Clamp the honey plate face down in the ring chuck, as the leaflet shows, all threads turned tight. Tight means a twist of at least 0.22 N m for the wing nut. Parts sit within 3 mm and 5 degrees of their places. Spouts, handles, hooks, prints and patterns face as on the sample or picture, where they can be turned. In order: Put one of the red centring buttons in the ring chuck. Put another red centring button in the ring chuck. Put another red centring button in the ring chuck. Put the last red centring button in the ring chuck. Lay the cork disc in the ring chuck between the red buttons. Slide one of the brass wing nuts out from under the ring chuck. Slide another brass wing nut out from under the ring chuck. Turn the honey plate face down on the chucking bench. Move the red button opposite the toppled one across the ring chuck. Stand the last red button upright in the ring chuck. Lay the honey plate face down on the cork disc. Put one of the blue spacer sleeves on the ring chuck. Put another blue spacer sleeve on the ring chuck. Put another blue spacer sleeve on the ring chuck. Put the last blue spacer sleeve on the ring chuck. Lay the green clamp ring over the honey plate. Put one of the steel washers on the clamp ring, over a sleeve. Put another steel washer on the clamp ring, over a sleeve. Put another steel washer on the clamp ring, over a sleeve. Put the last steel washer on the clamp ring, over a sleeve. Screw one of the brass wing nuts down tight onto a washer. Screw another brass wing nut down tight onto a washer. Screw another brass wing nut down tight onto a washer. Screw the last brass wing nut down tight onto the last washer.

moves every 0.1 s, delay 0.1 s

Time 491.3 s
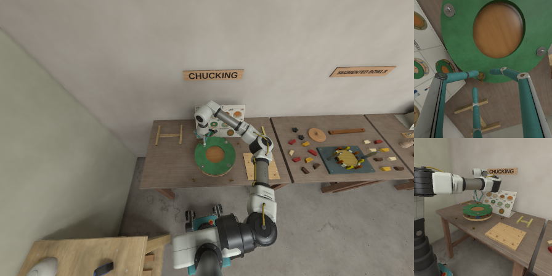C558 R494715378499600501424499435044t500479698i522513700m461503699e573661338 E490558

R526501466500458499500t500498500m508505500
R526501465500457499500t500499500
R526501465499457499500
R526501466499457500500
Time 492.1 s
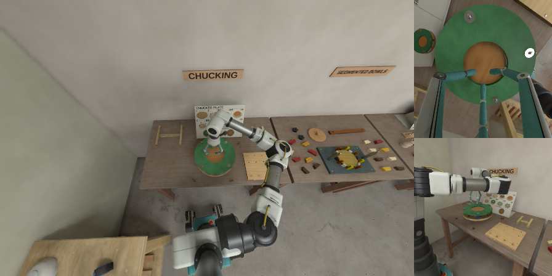C558 R510716357499600500505500400038t500475699i522513700m478513700e593661330 E490558

R525501466500457499500
R526501466500457500500
R526502466499458500500
R526502466499458500500
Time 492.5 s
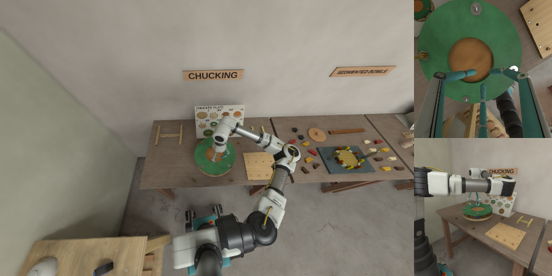C558 R518717347500600500550500413038t500475699i522513700m478513700e602662324 E490558

R526502466500458499500e530497475
R526501466500457499500
R526501466500457500500
R526502466500457500500
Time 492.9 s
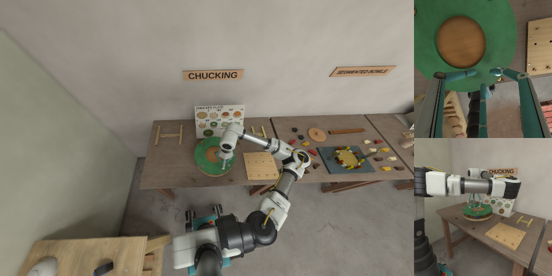C558 R527718337500600500583500444038t500475699i522513700m478513700e611661317 E490558

R526504467500458500500
R526509466500458499500
R525515467500459499500
R522526471499463500500
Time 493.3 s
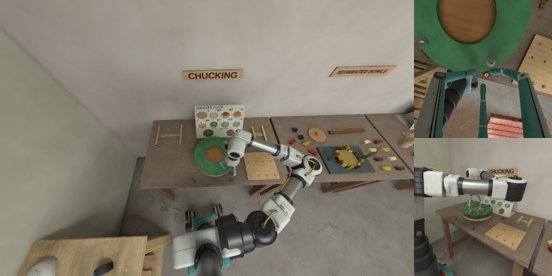C558 R535719326500600501599500487038t500475699i522513700m478513700e620661308 E490558

R518535476499470500500
R511537484499480500500
R506532491
R501521495
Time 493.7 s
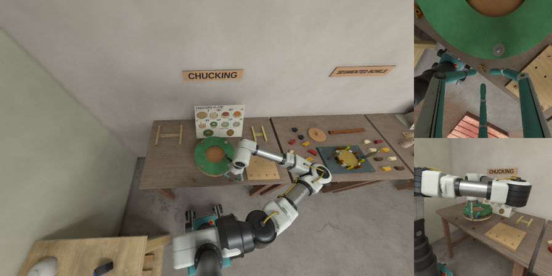C558 R541729319500600500597500523038t500475699i522513700m478513700e627663299 E490558

hold
hold
hold
R499499499
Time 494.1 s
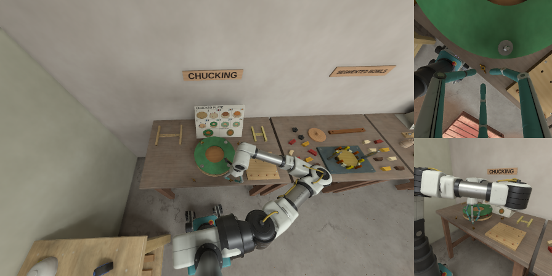C558 R542734318500600500596500526038t500475699i522513700m478513700e627664297 E490558

hold
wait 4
R499507499501499500500
R499516500
R499526500
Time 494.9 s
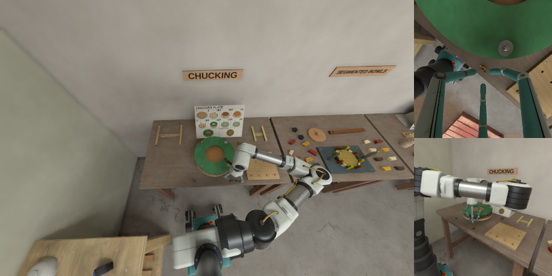C558 R542735318500600500596500527038t500475699i522513700m478513700e627664297 E490558

R498531501500499500500e501505497
R498531500
R498529499
R499525499
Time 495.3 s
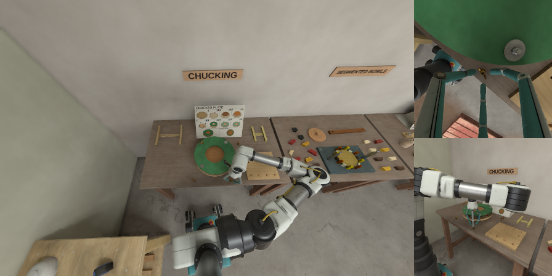C558 R542745318500600500596500528038t500475699i522513700m478513700e627667297 E490558

R500521499
R499514499
hold
hold
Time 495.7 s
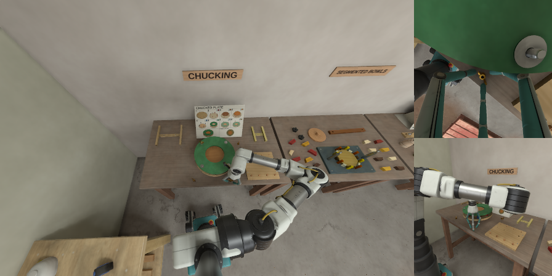C558 R542751318500600500596500528038t500475699i522513699m478513699e627669297 E490558

Rt500503500i498499500m502498500
Rt500508500i493496500m507495500
Rt500512500i490494500m510494500
Rt500511500i490494500m510494500
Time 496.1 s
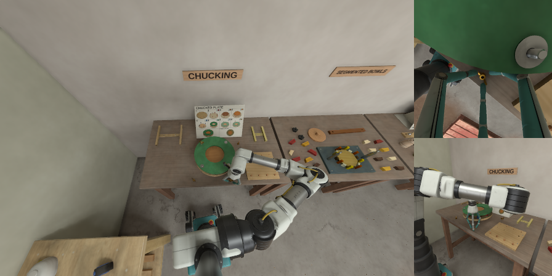C558 R542751319500600500596500528030t500479699i519511699m481511699e627669297 E490558

Rt500505500i496498500m504498500
Rt500503500i496498500m504498500
Rt500504498i495497498m505497498
Rt500510496i488493495m512493495
Rt500515494i480489492m519489492
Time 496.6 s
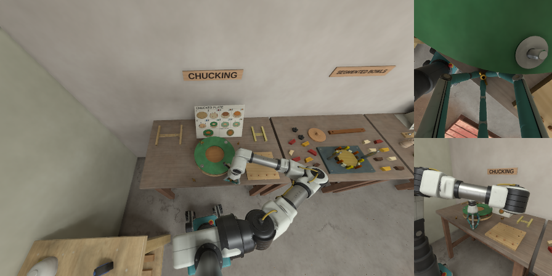C558 R542751319500600500596500528014t500487699i512507699m488507699e627669297 E490558

Rt500514495i480489492m519490492
hold
hold
R499490498m518491493
R499478498
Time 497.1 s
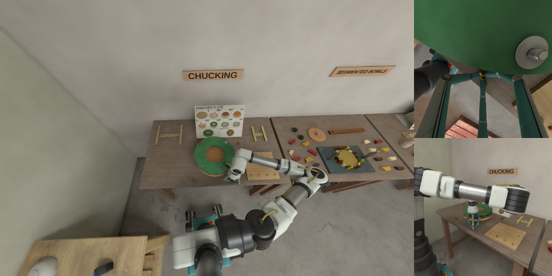C558 R542751319500600500596500528010t500490698i511506698m490505698e627669297 E490558

R499462499
R499449499500499500500
R499440500500496500500
R498436502500490500500
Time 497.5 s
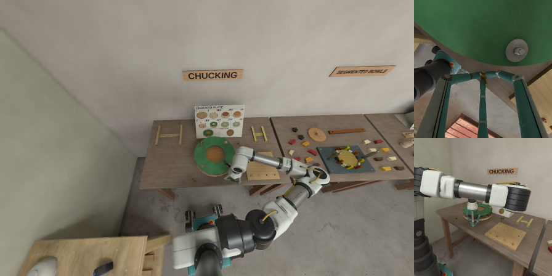C558 R542743318500600500596500528010t500490698i510506698m489505698e627666297 E490558

R497442506500480500500
R496452509500470499500m519492493
R496466512500463499500
R496476513500459499500e496492507
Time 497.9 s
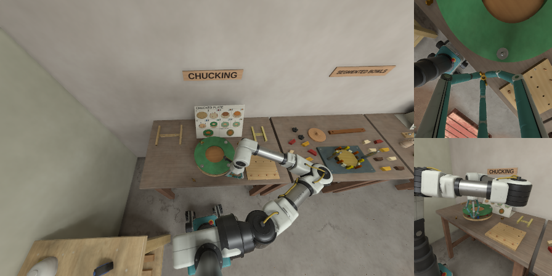C558 R541724320500600500590500544010t500490698i510506698m489506698e626661299 E490558

R496484514500458500500
R496488514500457500500
R496491514500457500500
R495492514500457500500
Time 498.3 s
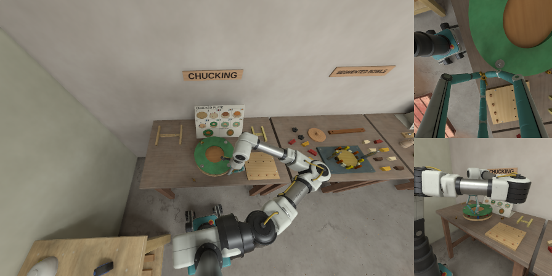C558 R540718325500600500562500578010t500490698i511506699m490506698e624660302 E490558

R495492514500457500500
R495492514501457500500
R496492514501457500500t500512496i480489491m520492492
R496492514501457500500
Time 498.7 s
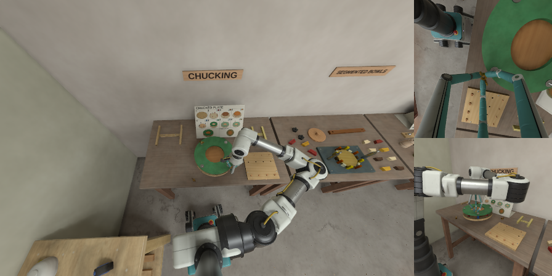C558 R539716329500600500520500598010t500490698i511506699m490506698e622660305 E490558

R496491514500457499500e496497506
R496491514500457499500e496497506
R495491514500457499500e496495506
R495492513501458500500e495499505
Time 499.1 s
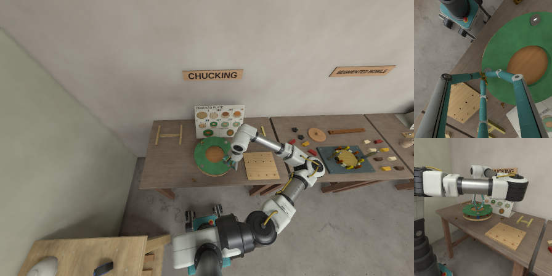C558 R538714334500600500474500596010t500490698i511506699m490506698e620659308 E490558

R496493512501462500500e497498503
R497494510500468500500
R498495507500478500500
R498497503
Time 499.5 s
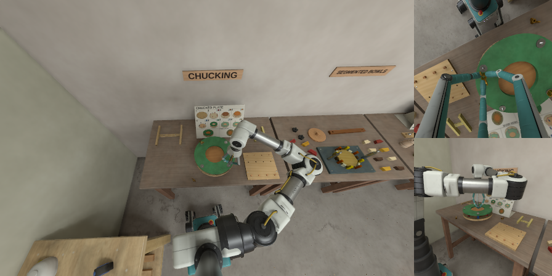C558 R537712339500600500436500577010t500490698i511506699m490506698e618659310 E490558

hold
hold
hold
hold
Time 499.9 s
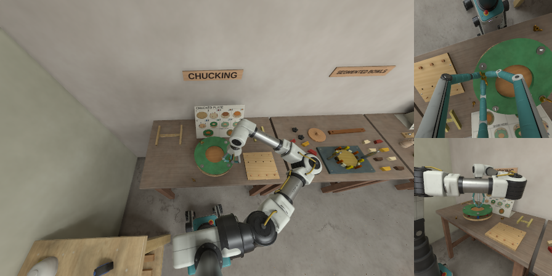C558 R537712340500600500428500570010t500490698i511506699m490506698e618659310 E490558

hold
Rt500511497i479490491
hold
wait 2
R499505496
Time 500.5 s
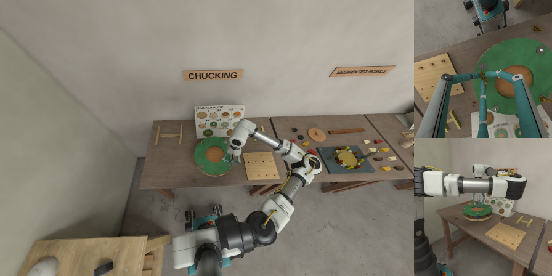C558 R537712340500600500428500570010t500490698i511507699m490506698e618659310 E490558

R499512493
R499519491
R499521491
R499519493
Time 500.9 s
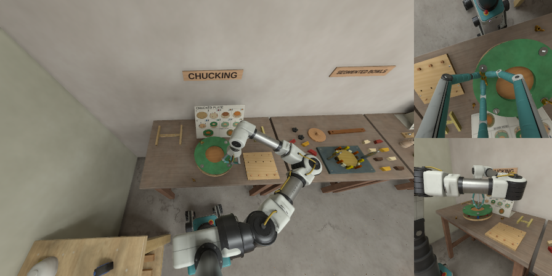C558 R537715338500600500428500570010t500490698i511507699m490506698e619660310 E490558

R499516495
hold
R499504498
R499501499
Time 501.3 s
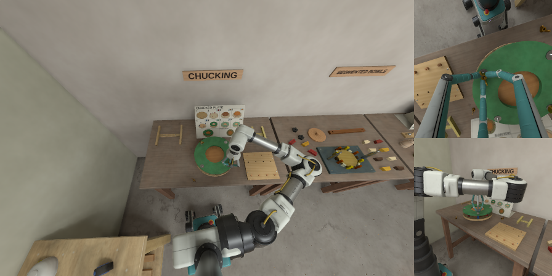C558 R537720337500600500428500570010t500490698i511507699m490506698e619662308 E490558

hold
hold
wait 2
R499501499
R499503499
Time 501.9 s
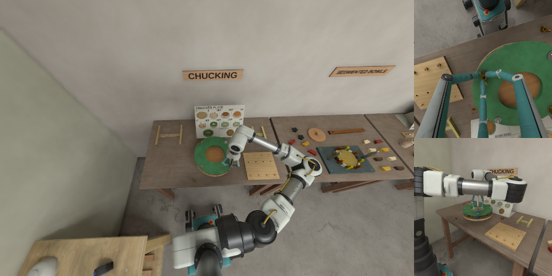C558 R537721337500600500428500570010t500490698i511507699m490506698e619662308 E490558

R499505499
R500506499i478490491m521492491
R500506499
hold
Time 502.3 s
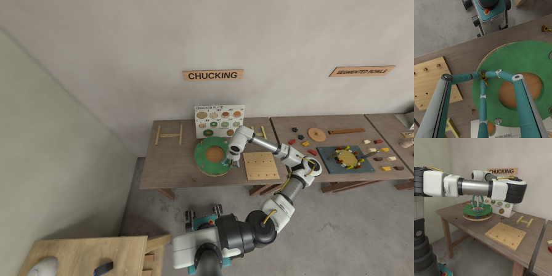C558 R537723337500600500428500570010t500490698i511507699m490506698e620663308 E490558

R499502499
R499499499
hold
hold
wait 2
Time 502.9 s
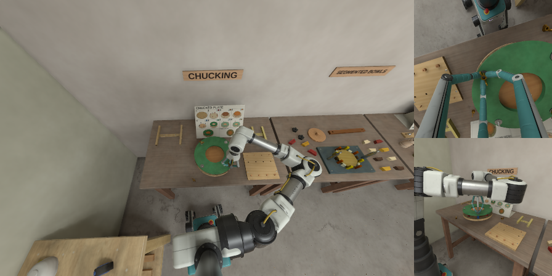C558 R537723337500600500428500570010t500490698i511507699m490506698e620663308 E490558

hold
R499499499499522500500t501513495i476488489m523492490
R499499499499545500500t501514494i474487488m524491489
R499499498500564500500m525490489
R498499498500571499500t501515494i471488487m524488489
